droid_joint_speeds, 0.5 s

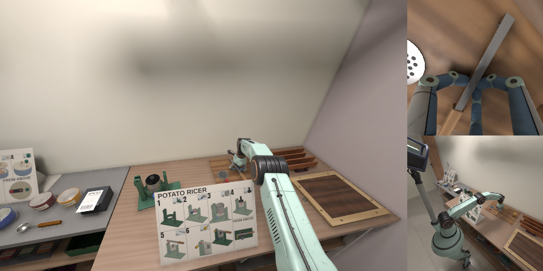R joints 13 68 44 1 53 69, 711 -162 13, 17 -3 -98, 12 -99 6, 10, tips 0 -20 133, 9 6 131, -5 6 132. Torso joints 316. Base. Camera 57 195 731, 84 -14 -53, -17 -99 0

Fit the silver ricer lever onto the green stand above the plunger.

[-0.06, -0.30, 0.28, 0.03, -0.01, -0.24, 1.00, 0.000, 0.000, 0.000, 0.000, 0.000, 0.000, -0.002, -0.002, 0.001, 0.000, 0.000, 0.000, 0.000]
